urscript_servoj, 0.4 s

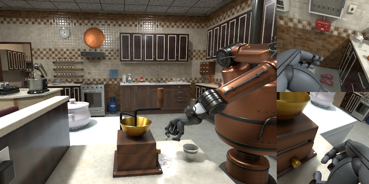R joints -1 92 -76 103 54 21 101, 261 -570 993, 17 -43 -89, -93 -37 0, 10, tips 15 23 91, 14 55 92, 5 36 62, -9 34 55. L joints -16 5 -6 141 -6 -20 56, 447 56 1347, 32 -78 -54, -90 -43 9, 81, tips 13 10 103, 18 -89 104, 3 -89 105, -11 -90 102. Torso joints 358. Camera 850 -760 1264, -99 10 -13, 10 99 0
servoj([-0.0245, 1.6095, -1.3329, 1.8042, 0.9467, 0.3717, 1.7689]) # right
rq_move(223) # right
set_thumb([0.015, 0.023, 0.091]) # right
set_index([0.014, 0.055, 0.092]) # right
set_middle([0.005, 0.036, 0.062]) # right
set_ring([-0.009, 0.034, 0.055]) # right
servoj([-0.2809, 0.0941, -0.1078, 2.4530, -0.1108, -0.3572, 0.9688]) # left
rq_move(0) # left
set_thumb([0.013, 0.010, 0.103]) # left
set_index([0.018, -0.089, 0.104]) # left
set_middle([0.003, -0.089, 0.105]) # left
set_ring([-0.011, -0.090, 0.102]) # left
set_torso([0.358])

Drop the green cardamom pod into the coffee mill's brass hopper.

servoj([0.0292, 1.2585, -0.9754, 2.1109, 0.8525, -0.2732, 1.4641]) # right
set_index([0.014, 0.056, 0.091]) # right
set_middle([0.005, 0.036, 0.061]) # right
servoj([-0.2837, 0.0947, -0.1076, 2.4529, -0.1046, -0.3575, 0.9643]) # left
